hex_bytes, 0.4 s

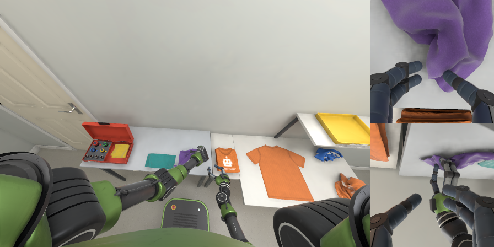R 197 902 265, -35 48 81, -92 2 -40, 31, tips 0 -25 146, 12 23 147, -12 24 146. L 117 1000 380, -1 100 0, 12 0 99, 30, tips 0 25 146, 12 -23 146, -12 -23 147. Base. Camera 1036, 0 81 59, 100 0 0

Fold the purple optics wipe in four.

7FF8038027E27ED821C01800800800800800800800800800803804823800800800C23800800800800800800800800800800800800
